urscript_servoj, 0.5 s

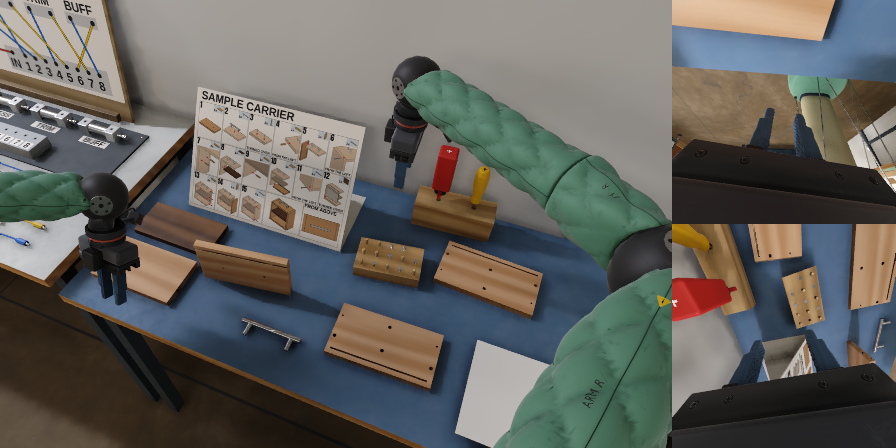R joints 90 26 -95 78 92 -86 -41, 912 -72 235, -4 0 -100, -100 -5 4, 58. L joints 76 73 -99 124 96 -87 41, 492 381 112, -42 -7 -90, -11 -99 13, 28. Torso joints 755. Base. Camera 181 -216 931, 60 24 -76, 37 -93 0
servoj([1.5653, 0.4484, -1.6650, 1.3549, 1.6141, -1.4939, -0.7206]) # right
rq_move(121) # right
servoj([1.3269, 1.2812, -1.7232, 2.1560, 1.6713, -1.5112, 0.7135]) # left
rq_move(190) # left
set_torso([0.755])
set_base([0.000, 0.000, 0.0000])

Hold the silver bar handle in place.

servoj([1.5932, 0.4055, -1.6528, 1.0816, 1.6213, -1.5075, -0.9506]) # right
servoj([1.3039, 1.2405, -1.7473, 2.2592, 1.4858, -1.3928, 1.4977]) # left
set_torso([0.754])
set_base([0.000, 0.000, -0.0002])
